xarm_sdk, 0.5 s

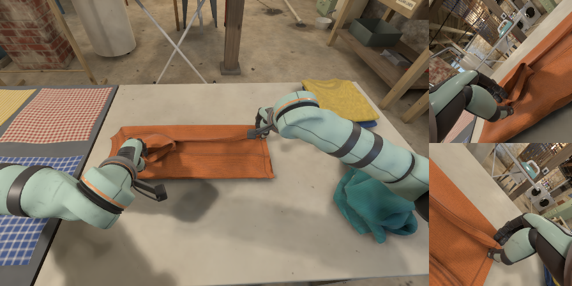R 589 -160 25, 9 0 -100, 100 0 9, 19, tips 13 24 105, 18 56 106, 3 55 105. L 503 151 34, 36 3 -93, -93 -8 -36, 17, tips 13 -24 105, 18 -53 106, 3 -54 105. Base. Head -3 35. Camera 220 -5 441, 63 -4 -78, -5 -100 1
right.set_servo_cartesian([589.3, -160.5, 25.0, 175.0, 0.1, 90.0])
right.set_gripper_position(199)
right.move_thumb(12.6, 23.9, 104.7)
right.move_index(18.2, 55.8, 105.9)
right.move_middle(3.4, 54.9, 105.4)
left.set_servo_cartesian([503.3, 150.6, 34.4, -158.8, 0.1, -85.3])
left.set_gripper_position(176)
left.move_thumb(12.6, -24.1, 104.7)
left.move_index(17.7, -52.7, 106.1)
left.move_middle(3.2, -54.0, 105.4)
base.move(0.0, 0.0, 0.0)
head.move(-3.0, 35.4)

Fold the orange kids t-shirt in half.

right.set_servo_cartesian([585.4, -160.1, 25.2, 176.8, -0.1, 90.0])
right.set_gripper_position(259)
right.move_thumb(12.7, 20.9, 104.5)
right.move_index(17.9, 57.1, 104.9)
right.move_middle(3.4, 57.6, 105.1)
left.set_servo_cartesian([500.1, 150.8, 35.3, -164.6, 0.1, -85.3])
left.set_gripper_position(260)
left.move_thumb(12.6, -21.1, 104.7)
left.move_index(17.7, -57.7, 105.1)
left.move_middle(3.3, -58.6, 105.2)
